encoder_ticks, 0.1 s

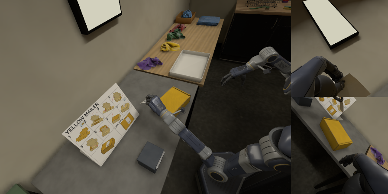R joints 81 75 -60 130 90 -86 10, 354 -222 190, 0 0 -100, 82 57 0, 96, tips 15 -12 123, 24 106 124, 7 107 125, -10 40 66, -22 39 59. L joints 27 27 -19 92 43 -22 -29, 672 247 213, 88 -11 -47, -46 5 -88, 0, tips 15 -45 123, 22 -54 125, 6 -54 125, -10 -43 56, -22 -42 51. Torso joints 508. Base. Camera 264 634 834, 52 -46 -72, -72 -69 -8
2975,2897,1360,3523,3071,1071,2157,96,15,-12,123,24,106,124,7,107,125,-10,40,66,-22,39,59,2356,2356,1828,3100,2537,1801,1715,0,15,-45,123,22,-54,125,6,-54,125,-10,-43,56,-22,-42,51,508,0,0,2048

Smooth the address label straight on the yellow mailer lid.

2970,2897,1356,3518,3068,1073,2156,96,15,-13,123,24,105,124,7,107,125,-10,40,66,-22,40,59,2355,2360,1826,3093,2539,1804,1714,0,16,-73,107,20,-36,117,5,-36,114,-11,-43,55,-22,-42,51,507,0,0,2048
